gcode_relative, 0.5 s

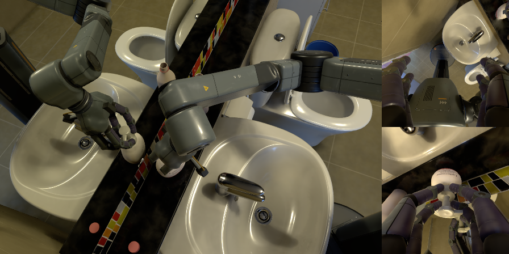R 612 -477 131, 14 -31 -94, 93 38 1, 10, tips 23 -11 176, 22 18 178, -22 20 176, -22 -16 176. L 364 -49 524, 0 0 -100, 0 -100 0, 151, tips 22 88 176, 22 -88 176, -22 -88 176, -22 88 176. Camera 647 -156 856, -14 -46 -88, -93 37 -4

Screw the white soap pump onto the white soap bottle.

T1 G91 G1 X0.0 Y0.0 Z0.0 A0.0 B0.0 C0.0 S0.0
